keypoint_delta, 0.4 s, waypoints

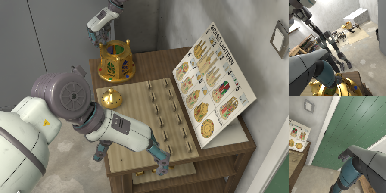R -21 681 405, 0 100 -1, 99 0 -13, 119, tips 21 -14 152, 30 130 154, 6 130 155. L -172 970 1151, 1 100 -1, 83 -1 55, 3, tips 22 -42 153, 24 -74 155, 9 -55 79. Base. Camera 1109, 1 75 66, 100 -2 0

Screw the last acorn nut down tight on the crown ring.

R500500500499501500499501500t500500500m500500500 L501499497496500491498500517t500487496i502513496m500500500 B500500500
